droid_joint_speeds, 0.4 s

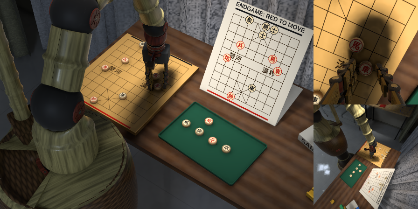R joints -35 37 42 76 0 24 -13, 498 333 48, 0 0 -100, 75 -66 0, 40. Torso joints 363. Base. Camera -164 -852 1449, 32 58 -75, 86 -51 -3

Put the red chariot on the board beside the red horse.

[0.00, -0.56, 0.06, 0.47, 0.00, 0.03, 0.00, 0.69, 0.000, 0.000, 0.000, 0.000]
